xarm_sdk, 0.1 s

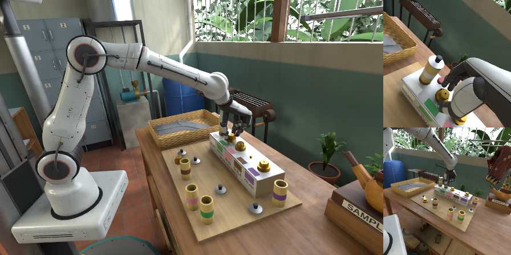R 666 281 135, -4 4 -100, 77 63 0, 40, tips 21 36 177, 34 97 179, 9 97 178, -14 57 94, -30 56 84. Base. Camera 518 -566 568, -3 91 -42, 100 0 -7
arm.set_servo_cartesian([666.4, 281.2, 135.4, -179.7, -3.6, 129.3])
arm.set_gripper_position(248)
arm.move_thumb(21.5, 35.8, 176.8)
arm.move_index(34.1, 96.9, 178.5)
arm.move_middle(8.9, 96.7, 177.8)
arm.move_ring(-14.3, 57.2, 93.9)
arm.move_little(-30.3, 55.8, 84.2)
base.move(0.0, 0.0, 0.0)

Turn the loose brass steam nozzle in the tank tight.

arm.set_servo_cartesian([666.7, 281.4, 136.1, -180.1, -3.9, 143.6])
arm.set_gripper_position(249)
arm.move_thumb(20.8, 35.5, 176.8)
arm.move_index(34.1, 97.4, 178.5)
arm.move_middle(8.4, 96.1, 177.8)
arm.move_ring(-14.3, 57.9, 93.2)
arm.move_little(-29.8, 55.9, 83.5)
base.move(-0.1, 0.2, 0.0)
